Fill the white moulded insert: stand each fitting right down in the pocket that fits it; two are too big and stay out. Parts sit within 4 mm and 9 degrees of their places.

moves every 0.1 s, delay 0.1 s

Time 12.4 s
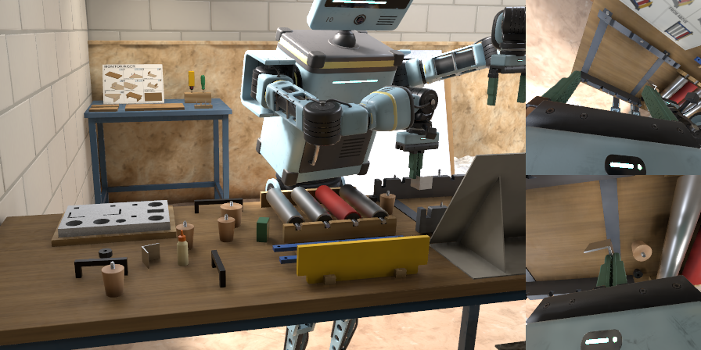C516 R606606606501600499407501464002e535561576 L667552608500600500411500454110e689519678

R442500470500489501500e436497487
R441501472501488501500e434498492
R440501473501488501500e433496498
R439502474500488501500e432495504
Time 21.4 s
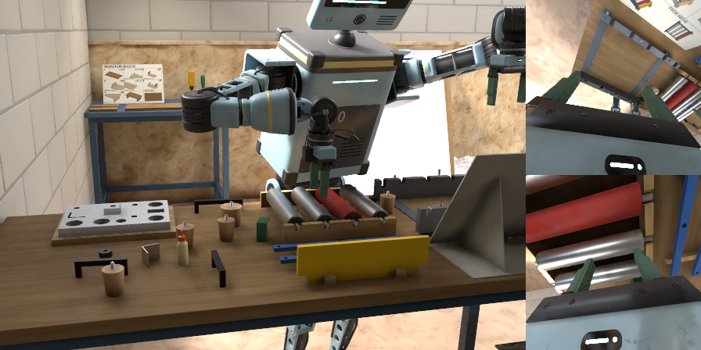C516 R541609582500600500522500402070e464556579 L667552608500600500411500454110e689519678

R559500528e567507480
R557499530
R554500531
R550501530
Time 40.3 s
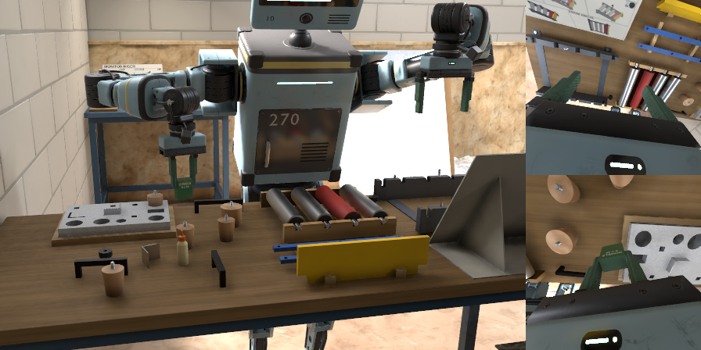C516 R446604578500600500410500457041e387547622 L609552567500600500402500480110e649519629

R459513514500516500500
R471517509500510500500
R485517504500505500500
R495514501
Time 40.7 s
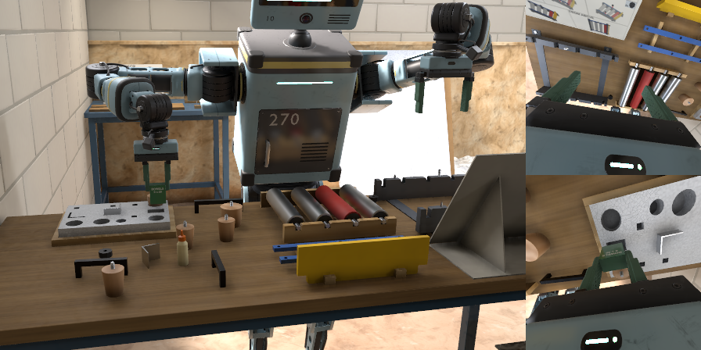C516 R430610583500600500402500478041e382542641 L609552567500600500402500480110e649519629

R499508500
hold
hold
hold
hold
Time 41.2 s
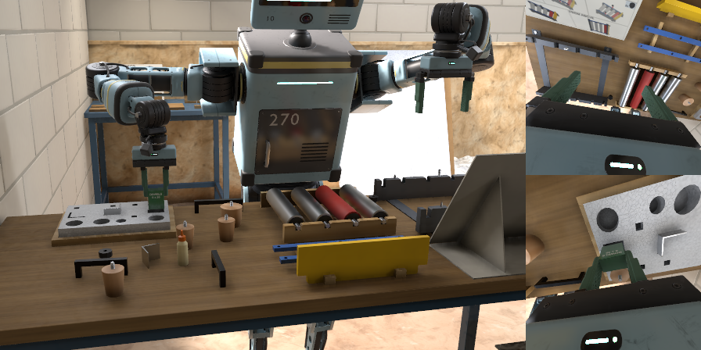C516 R430613583500600500402500478041e382542642 L609552567500600500402500480110e649519629

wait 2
R500502499
R499504499
R499505500
R499505500
R500505500
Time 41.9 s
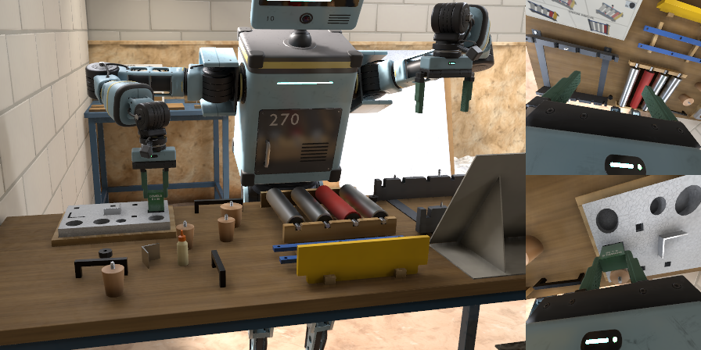C516 R429614583500600500402500478041e382542642 L609552567500600500402500480110e649519629

R500505500
R500505500500501500500
R500505500
R500505500
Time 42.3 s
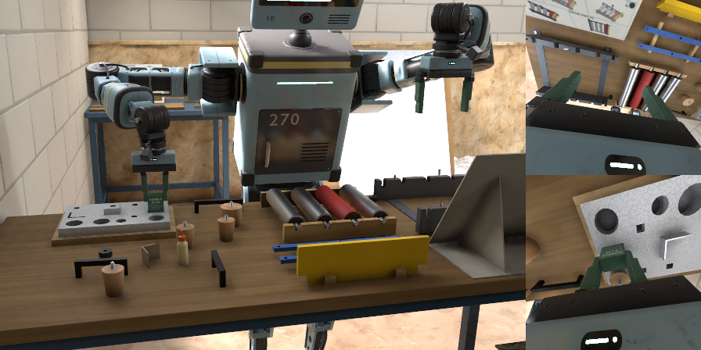C516 R429617583500600500402500479041e382542641 L609552567500600500402500480110e649519629

R500505500
R500505500
R500505500
R500505500
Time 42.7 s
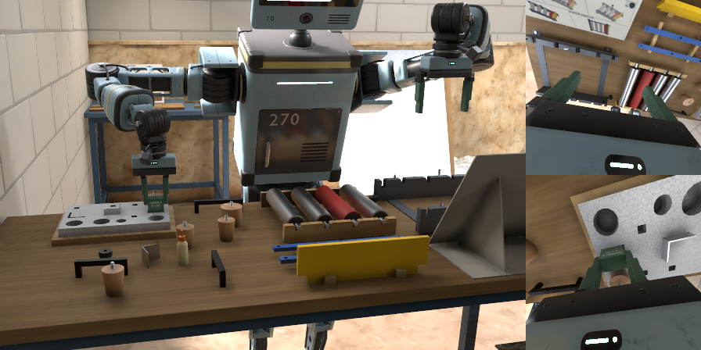C516 R429619583500600500402500479041e382543640 L609552567500600500402500480110e649519629

R500505500
R500505499
R500505499
R500505500
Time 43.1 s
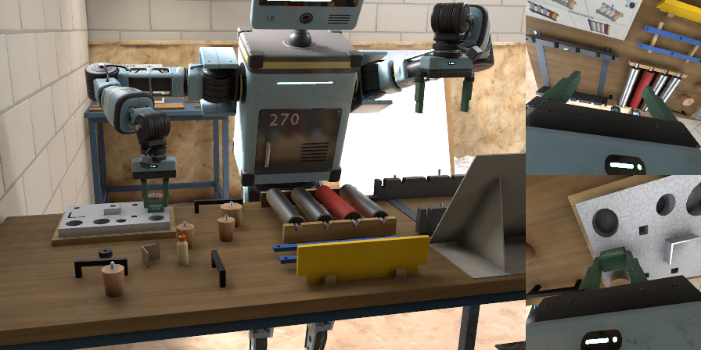C516 R429621583500600500402500479041e382543640 L609552567500600500402500480110e649519629

R500506500
R500505500
R500500500
hold
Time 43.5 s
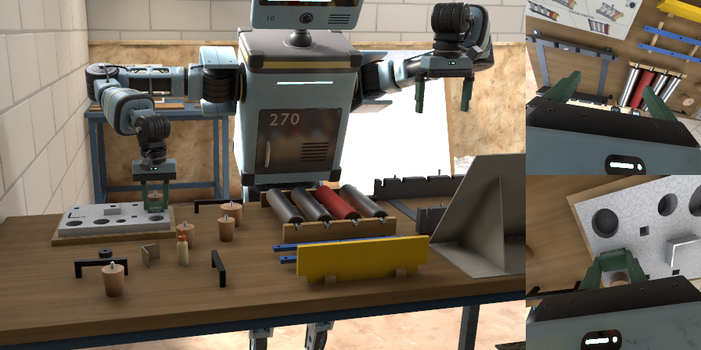C516 R429622583500600500402500479041e382543639 L609552567500600500402500480110e649519629

hold
hold
hold
hold
R500500500500500500510
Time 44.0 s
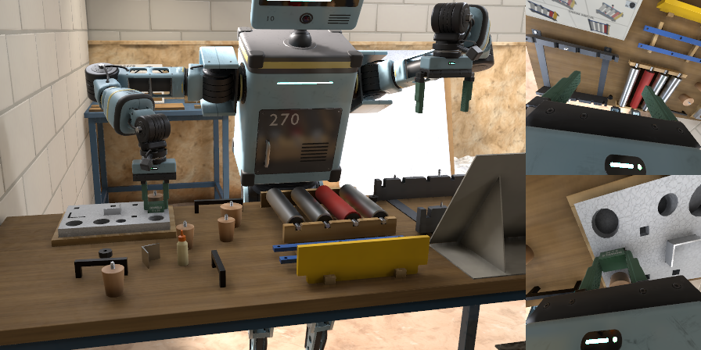C516 R429622583500600500402500479041e382543639 L609552567500600500402500480110e649519629

hold
hold
hold
R500497500
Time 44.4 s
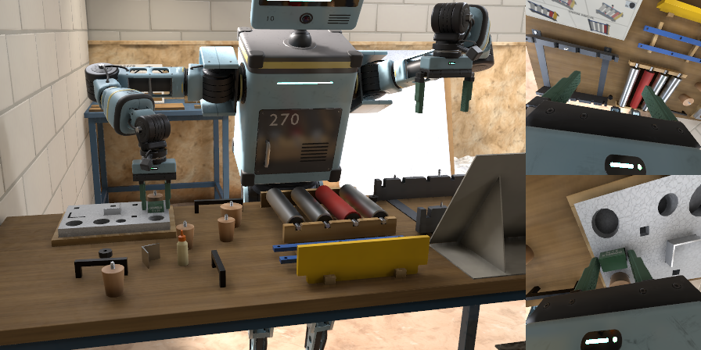C516 R429622583500600500402500479051e382543639 L609552567500600500402500480110e649519629

R500489500
R502479497
R507471489
R514470477500499500487
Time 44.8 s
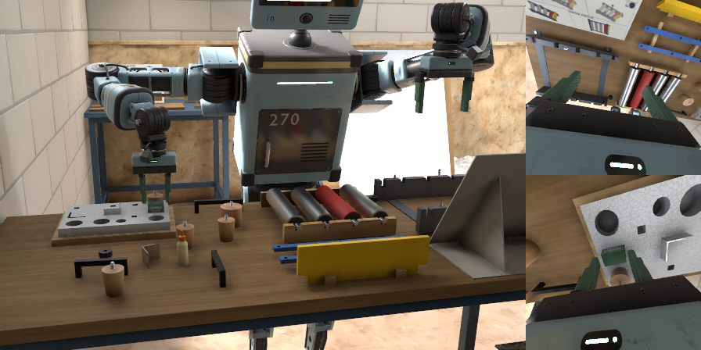C516 R430616582500600500402500479051e382542640 L609552567500600500402500480110e649519629

R523476463
R529485452
R532493447500499500500
R532497447500499500500e528512444
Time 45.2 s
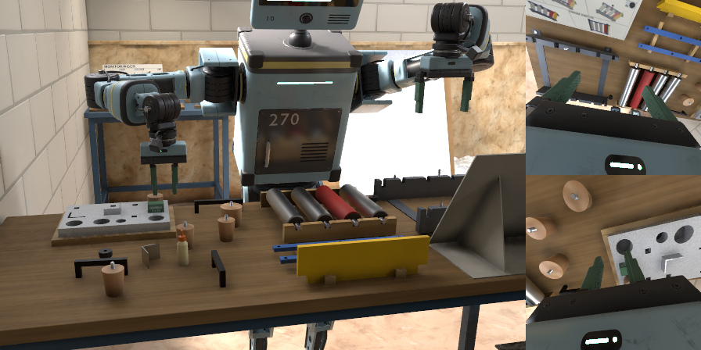C516 R440607564500600500402500478038e387547624 L609552567500600500402500480110e649519629

R532498447500499500500
R532499447
R533501447500499500500
R533501446
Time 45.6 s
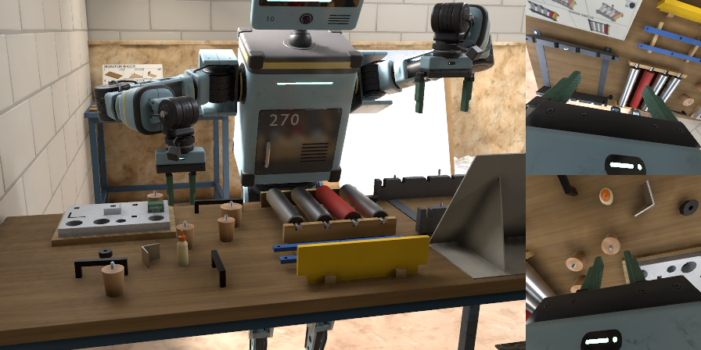C516 R455606541500600501403500477038e401552601 L609552567500600500402500480110e649519629

R532501446499499500500
R532504447e551500464
R529510452499499500500
R525516458
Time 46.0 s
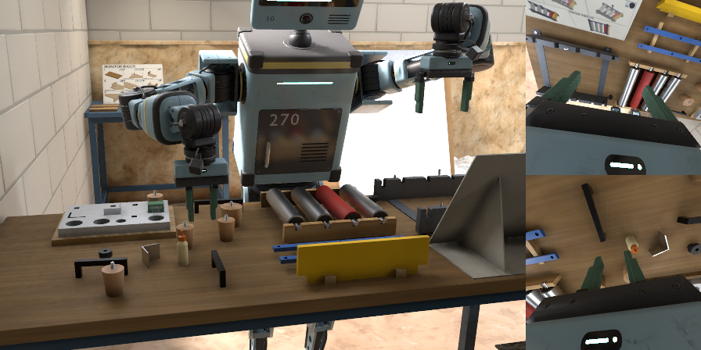C516 R469608518500600501403500475038e422554583 L609552567500600500402500480110e649519629

R517525471
R509527482
R502522491499500500500
R500515496
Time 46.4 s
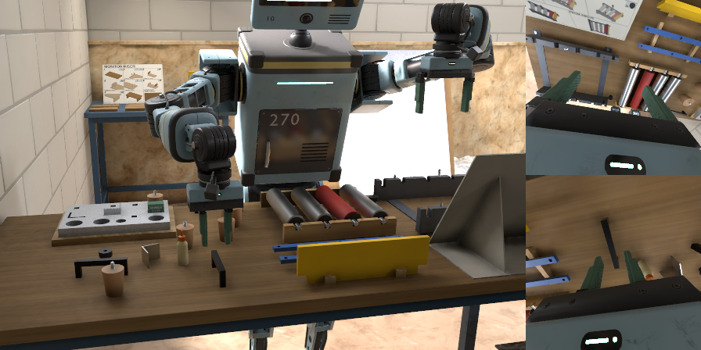C516 R476617507500600501403500475038e440557575 L609552567500600500402500480110e649519629

R499508499
hold
hold
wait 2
R501506500500499500500
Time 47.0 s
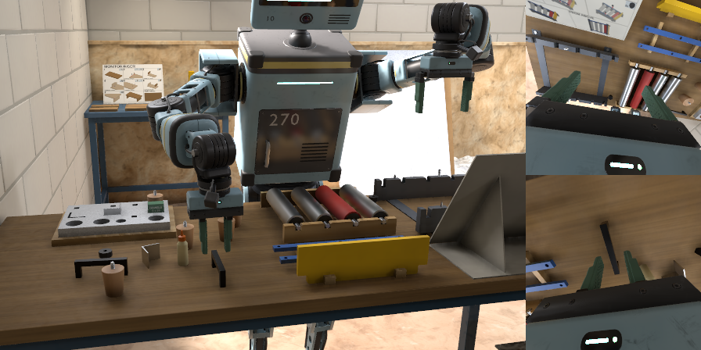C516 R476620506500600500403500475038e441559575 L609552567500600500402500480110e649519629

R503512499
R503517499
R502517499
R501514500
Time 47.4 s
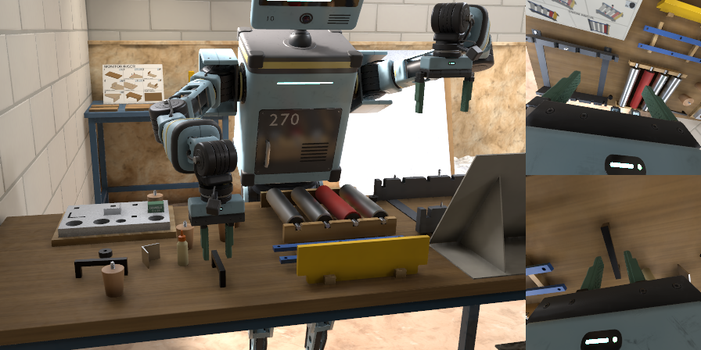C516 R476624506500600500403500474038e443561575 L609552567500600500402500480110e649519629

R500510500
hold
hold
R500500500500500500470
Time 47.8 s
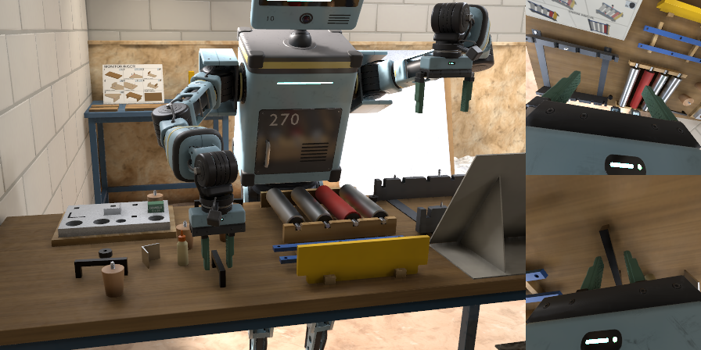C516 R476629506500600500403500474038e444563575 L609552567500600500402500480110e649519629

hold
hold
hold
hold
